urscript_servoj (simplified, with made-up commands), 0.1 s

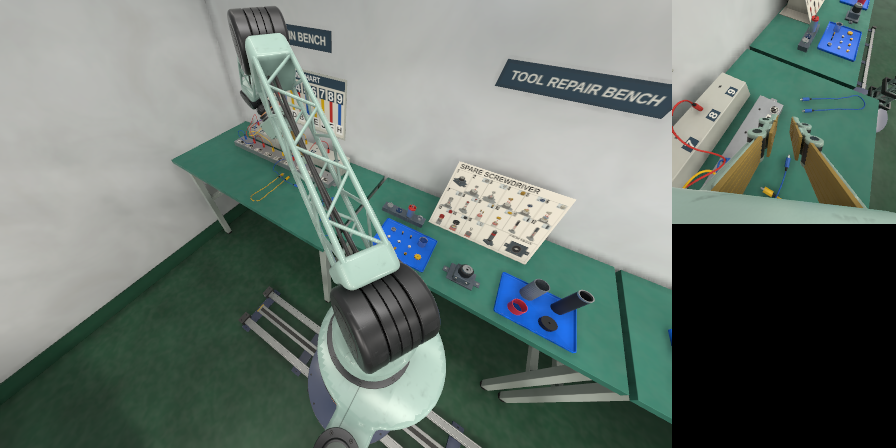R joints 30 63 65 -26 79 -36, 703 -566 980, -55 -18 -81, -30 95 -1, 26. Torso joints 224. Base. Camera 20 147 1648, 36 -52 -78, -83 -56 0
servoj([0.5297, 1.0985, 1.1338, -0.4616, 1.3740, -0.6367])
rq_move(218)
set_torso([0.224])
set_base([0.000, 0.000, 0.0000])

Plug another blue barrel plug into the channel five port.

servoj([0.5285, 1.1024, 1.1267, -0.4617, 1.3811, -0.6375])
set_base([0.035, 0.000, 0.0002])
